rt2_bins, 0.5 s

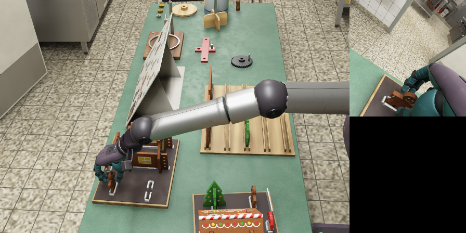R 860 110 70, 5 -4 -100, 100 -6 5, 25, tips 15 27 125, 24 66 125, 7 67 126, -10 41 62, -22 40 57. Base. Camera 521 968 1058, 11 -76 -64, -99 -10 -6

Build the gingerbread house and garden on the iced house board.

0 106 121 178 130 128 130 189 128 128 128 128 128 128 127 127 128 128 128 130 128 128 129 128 128 128
